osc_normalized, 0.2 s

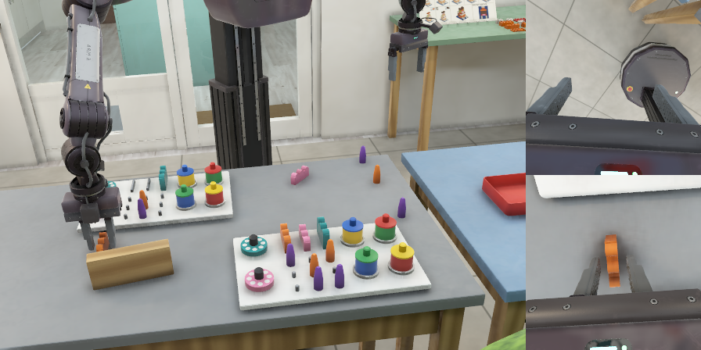R 335 -644 28, 0 0 -100, 46 89 0, 35. L 282 348 173, 0 0 -100, 0 -100 0, 110. Base. Camera 1337 -871 686, -74 48 -47, 57 82 -5

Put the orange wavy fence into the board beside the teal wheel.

[0.001, -0.002, -0.029, 0.000, 0.000, 0.000, 0.37, 0.003, 0.000, -0.001, 0.000, 0.000, 0.000, -1.00, 0.000, 0.000, 0.000]
